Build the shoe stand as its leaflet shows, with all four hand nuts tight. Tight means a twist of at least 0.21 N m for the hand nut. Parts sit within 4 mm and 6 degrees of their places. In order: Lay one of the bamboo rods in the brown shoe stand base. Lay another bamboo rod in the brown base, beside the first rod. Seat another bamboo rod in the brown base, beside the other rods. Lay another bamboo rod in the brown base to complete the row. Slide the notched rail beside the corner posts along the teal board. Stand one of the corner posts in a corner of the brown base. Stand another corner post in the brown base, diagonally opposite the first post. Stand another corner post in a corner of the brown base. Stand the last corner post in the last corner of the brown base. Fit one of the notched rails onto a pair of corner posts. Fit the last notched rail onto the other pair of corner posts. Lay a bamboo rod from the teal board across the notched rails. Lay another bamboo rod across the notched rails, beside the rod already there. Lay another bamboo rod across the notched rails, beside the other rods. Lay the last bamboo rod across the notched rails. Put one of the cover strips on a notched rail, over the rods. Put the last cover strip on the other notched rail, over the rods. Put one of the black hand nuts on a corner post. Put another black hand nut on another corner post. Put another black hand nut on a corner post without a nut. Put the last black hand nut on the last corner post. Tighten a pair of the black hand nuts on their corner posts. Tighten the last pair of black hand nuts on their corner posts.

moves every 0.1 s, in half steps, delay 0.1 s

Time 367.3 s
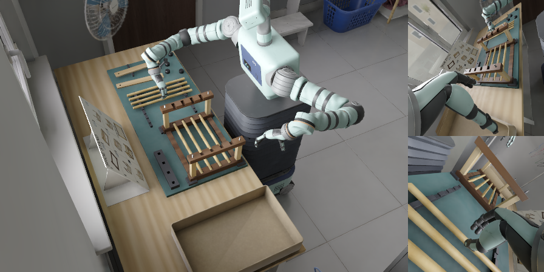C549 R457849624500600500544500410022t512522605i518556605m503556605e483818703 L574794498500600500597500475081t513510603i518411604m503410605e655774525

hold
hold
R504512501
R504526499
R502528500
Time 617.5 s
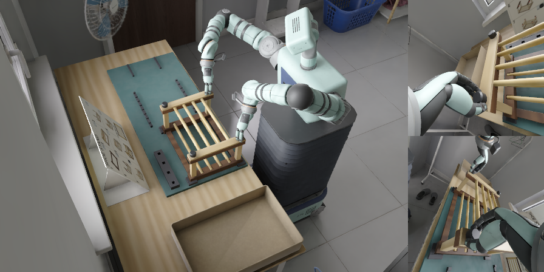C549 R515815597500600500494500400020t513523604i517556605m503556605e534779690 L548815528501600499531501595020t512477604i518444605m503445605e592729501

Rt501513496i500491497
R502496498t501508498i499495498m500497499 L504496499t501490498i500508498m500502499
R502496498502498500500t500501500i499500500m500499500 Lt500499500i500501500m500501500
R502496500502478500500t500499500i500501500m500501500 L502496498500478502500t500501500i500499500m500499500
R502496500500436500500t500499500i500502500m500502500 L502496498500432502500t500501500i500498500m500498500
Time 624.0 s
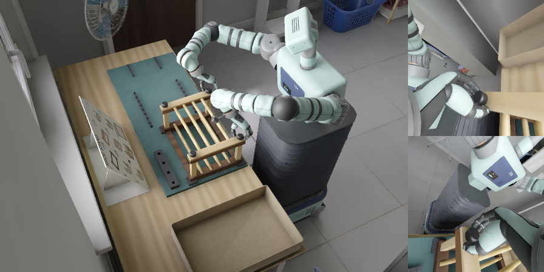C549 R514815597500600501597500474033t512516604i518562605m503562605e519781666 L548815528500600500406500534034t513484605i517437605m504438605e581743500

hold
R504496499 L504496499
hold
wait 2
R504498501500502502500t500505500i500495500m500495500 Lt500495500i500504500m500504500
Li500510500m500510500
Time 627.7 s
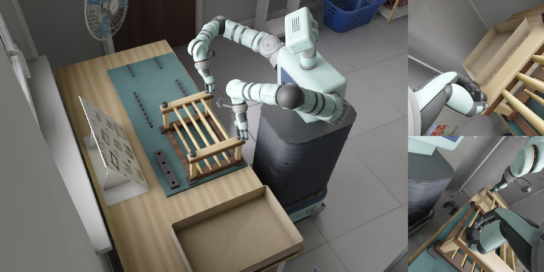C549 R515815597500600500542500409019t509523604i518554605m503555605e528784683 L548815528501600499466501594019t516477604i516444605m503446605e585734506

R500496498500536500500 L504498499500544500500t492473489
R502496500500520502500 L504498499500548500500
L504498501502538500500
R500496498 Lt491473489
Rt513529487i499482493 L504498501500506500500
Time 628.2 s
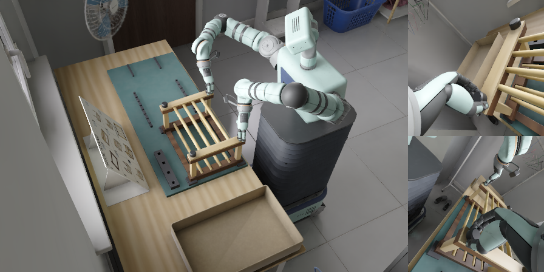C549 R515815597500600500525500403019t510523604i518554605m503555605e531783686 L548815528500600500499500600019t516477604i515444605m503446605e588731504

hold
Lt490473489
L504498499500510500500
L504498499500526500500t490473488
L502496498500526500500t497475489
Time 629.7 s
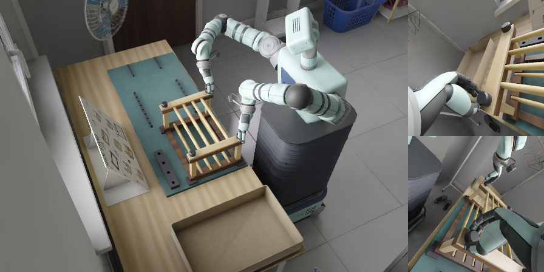C549 R515814597500600500525500403025t510517605i520553605m503555605e530783686 L549814527501600500513500599024t504476603i518440605m504439605e590730502

Rt501495499i500509500m500508500 L500498500500498500500t510513501i500498500
Rt501495500i499508500 Lt502501500
Rt501497501i498506501 L505498497500498502500t498495500
L504498499
Lt499496500
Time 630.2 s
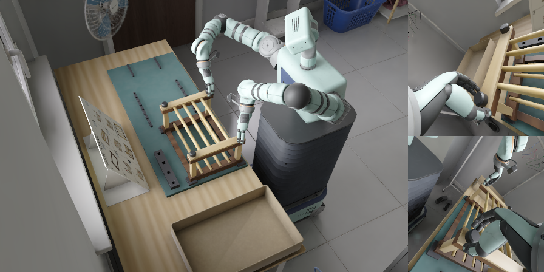C549 R515815597500600500526500403037t512514604i519563605m503564605e530783686 L549815527500600499512501599040t514489604i518436605m504436605e590730503

hold
Rm500500501
R502496498500498500500t501502500i500499500m500499501 L502496500500486500500t500498500i500501500m500501500
R502496498500494500500 L502496500500460500500t500490498i500507499m500504499
R502496498500494500500m500499500 L502498500500442500500t500497500i500502500m500501500
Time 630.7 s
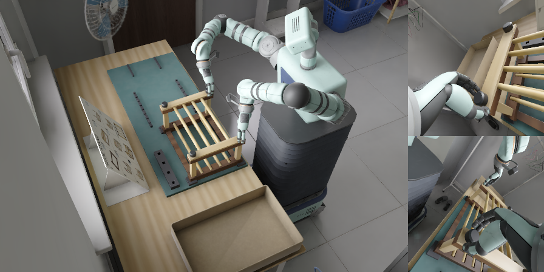C549 R515814597500600500527500404036t512515605i518563606m503563606e530783686 L549815527500600499503501600036t513485604i518436605m504436605e589730503

L502498498500436500500t500489498i500507499m500504499
L504498499500450500500t500504501i500497501m500499501
L504498499500476502500
Lt500507501
R504496501 Lt500503500m500499500
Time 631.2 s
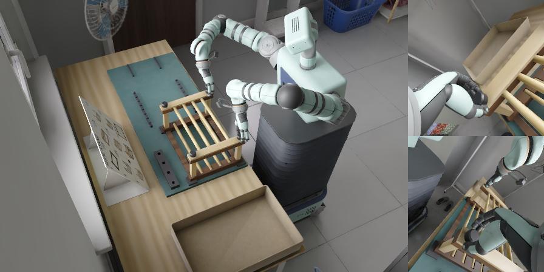C549 R515815597500600500529500404034t513516605i518563606m503563605e530783685 L549815527500600499463501593032t513483604i518438606m504438606e585734506

hold
Lt500499500
hold
L502498500t500494500i500507500m500506500
L502498500502502500500t500490500m500510500
L502498500t500495500i500507500m500505500
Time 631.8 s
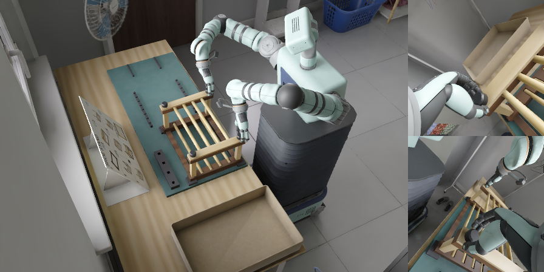C549 R515814597500600500529500404034t513516605i518563606m503563605e530783685 L549815528500600499464501593029t513482605i518440606m504440605e585734506

Lt500501500i500506500m500506500
L502498500500502500500t501491498i500509498m500502499
Lt502479493i499515494m500506497
L502498500500502500500t503469488i499519492m500507496
L502498500500502500500
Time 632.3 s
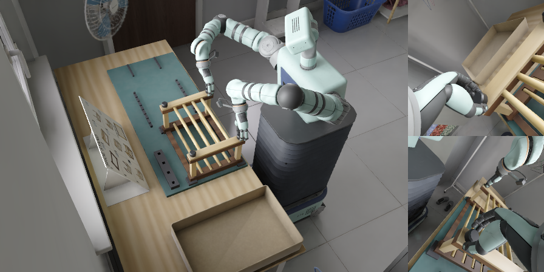C549 R515814597500600500529500404034t513516605i518563606m503563605e530783685 L548815528500600500465500594020t513478604i518444605m503447604e585734506

L504496499500510500500i499521492m501508497
L504496499500524500500m501508497
L504496499500534500500
L502496500500538500500
L502496500500538500500
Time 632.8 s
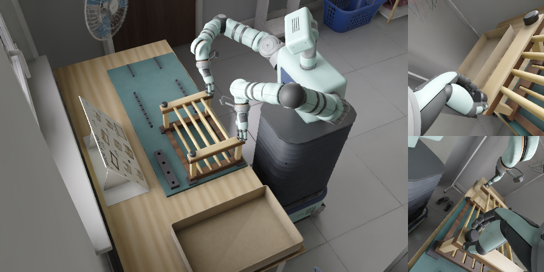C549 R515814597500600500529500404034t513516605i518563606m503563605e530783686 L548815528500600500484500599019t516477604i516444605m503447604e586732505

L502496498500538500500t498472489
L502496498500530500500
Lt493472489m501506498
hold
Lt491473489
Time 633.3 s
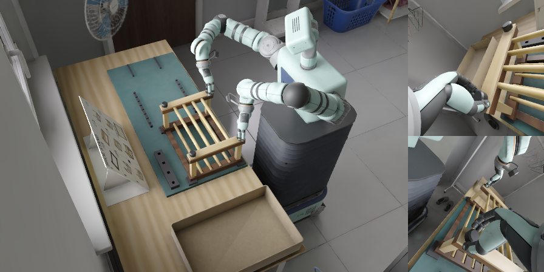C549 R515814597500600500529500404034t513516605i518563606m503563605e530783685 L549815528501600499508501600018t520477604i515444605m503448604e589730504

hold
L502498498500508502500t490474489m500506497
L502498498500522500500t489475490i502521493
L502496498500532500500
L502496498500534500500
L500498500500526500500t492476490i501520492m501504498
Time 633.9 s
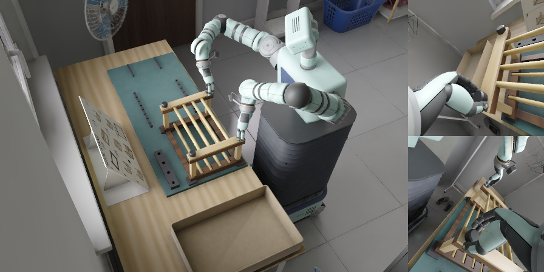C549 R515814597500600500529500404034t513516605i518563606m503563605e530783685 L549815528500600499524501597018t514476604i517443606m503449604e591729502

L500498500t493478491i500519493m501503499
Lt492478491
Lt499481493m501501500
L500496502502502500500t506486496i499519494m500504499
Lt513490498i500515495m500503499
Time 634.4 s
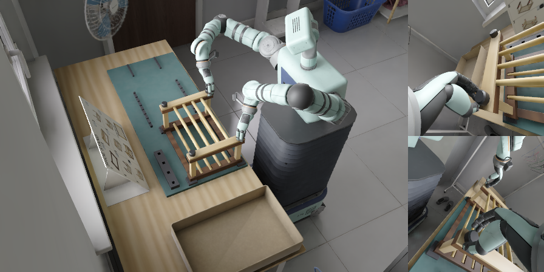C549 R515814597500600500529500404035t513515605i518563606m503563605e530783685 L549815527500600499532501595004t501466599i517447605m504451603e592729501

Lt512495500i500513496m500502500
Lt510497501i500511496
Lt508503502i499506498m500498501
Rt500503499 L497496504500498500500t506514504i499496500m500490501
Lt507522505i500488500m500487501
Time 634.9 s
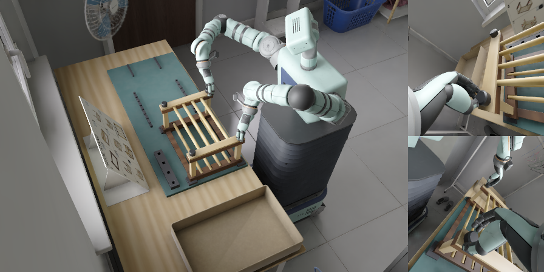C549 R515814597500600500529500404036t513514605i518563606m503563605e530783686 L549815527500600500532500595000t504462600i518449605m504451604e593729501

L499498504500498500500t508524505i500487500m500486501
Rt500503500 Lt508525504
Lt511517501i500496500
Rt499500500 L502498500500498500500t504504500
Rt500499500 Lt501498500
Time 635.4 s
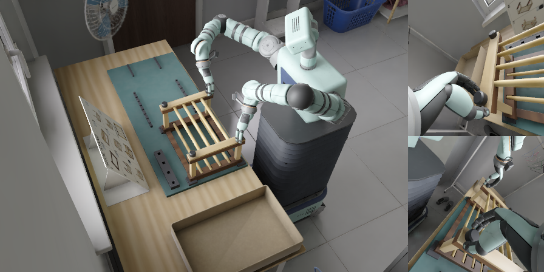C549 R515815597500600500529500404033t513517604i518563606m503563605e530783686 L548815528500600499531500595040t513489605i518436605m504436605e592729501

Lt498495500
hold
hold
L500496498500456500500t499498500i500502500m500502500
L500496498500412500500t500496500m500501500
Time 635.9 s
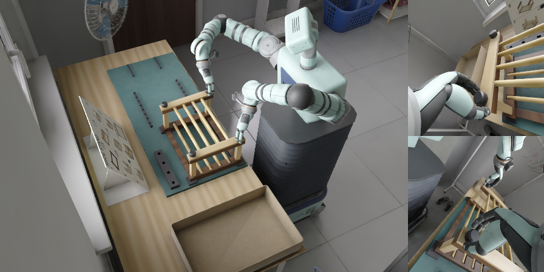C549 R515814597500600500529500404034t513516604i518563606m503563605e530783686 L548815528500600500531500595038t513486604i518436605m504436605e592729501

L500498500500396500500t501488498i500508499m500504499
L502498500500396502500t500497500i500502500m500501500
L504498501500396502500t500502500i500499500
L504498499500404500500t500505501
L502498498500442500500
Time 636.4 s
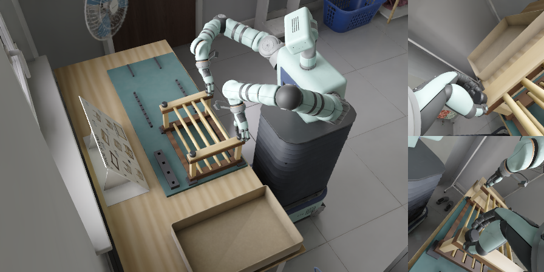C549 R515814597500600500529500404034t513516604i518563606m503563605e530783685 L548814528500600500434500576031t513482604i518439605m504438605e583738505

L502496500500480500500
L504496501
hold
hold
hold
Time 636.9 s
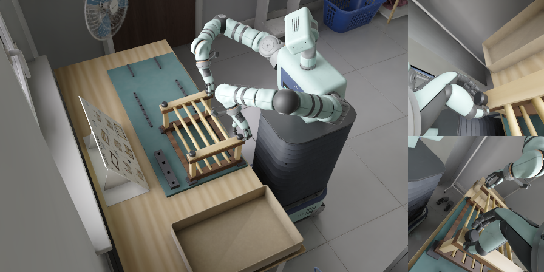C549 R515814597500600500529500404034t513516604i518563606m503563605e530783686 L548814528500600500422500563034t513484605i518438605m504438605e582739504

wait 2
Lt500494500i500505500m500505500
L504498501i500510500
L502500500502502500500t500494500
Li500504500m500505500
L502498498500502500500t500500499i500498500m500505500
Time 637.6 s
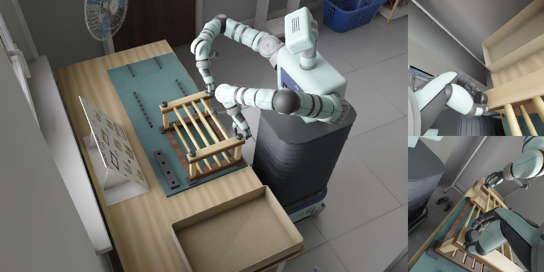C549 R515814597500600500529500404034t513516604i518563606m503563605e530783686 L548815528500600500423500564024t513480605i518444606m504442605e582739504

Lt500498499i500502499m499500500
L502498500500502500500t501487497i499510498m500502499
L502498500500506500500t502478494i499515496m500504498
L502498498500520502500t501481495i499512497
L504498499500536502500t501481494i500514496m500505498
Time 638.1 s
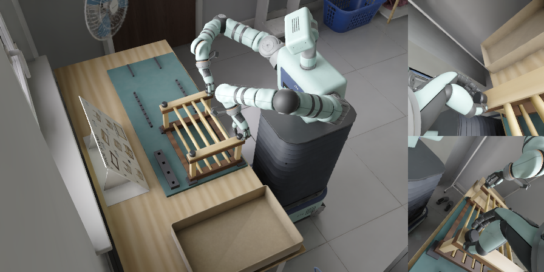C549 R515814597500600500529500404034t513516604i518563606m503563605e530783686 L548815528501600500425500566021t513478604i518444606m503444605e582738505

L504496501500542500500t501480494i500515495m500506498
L502496500500544500500t500477492i500517494
L502498498500544500500t498475490i499519492m501506497
L502498498500540500500t498472489i499521492m501506497
L502496498500526500500
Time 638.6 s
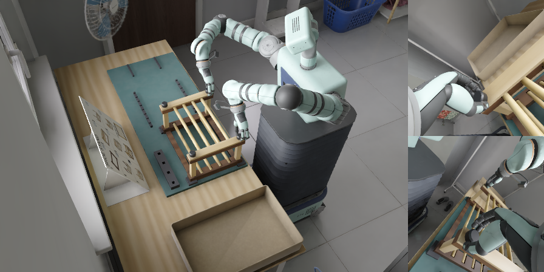C549 R515814597500600500529500404034t513516604i518563606m503563605e530783685 L548815528500600500454500589019t517477604i518444606m503447604e584735506

L500496498t495474489i499522492
Lt494474489
hold
L500498498500504500500t492474489
L500498498500516500500
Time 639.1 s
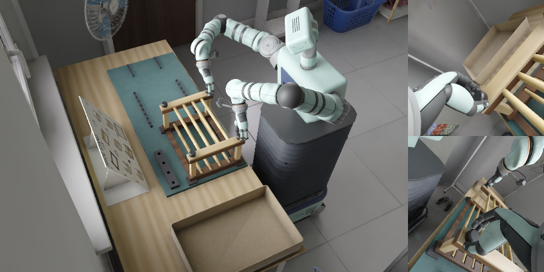C549 R515814597500600500529500404034t513516604i518563606m503563605e530783685 L548815528501600500464501593018t519476604i518443606m503447604e585734506

L500498498502528502500
L502498498502522502500t491475489
hold
Lt490475489m501504498
hold
